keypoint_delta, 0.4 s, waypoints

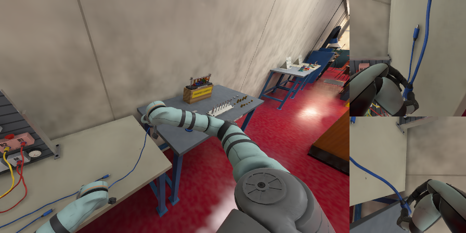R -102 390 479, 23 82 53, -92 2 38, 3, tips 15 27 91, 15 49 92, 6 37 55. L -368 596 194, -46 82 -33, 55 -2 -83, 3, tips 15 -27 90, 15 -49 91, 6 -37 56. Base. Head -38 31. Camera 638, 3 57 82, 100 -5 0

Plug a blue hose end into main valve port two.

R476496449475501512481502500t500503499i501497498m500500500 L484432465476502539494504537t500495498i501505498m500499497 B500500500
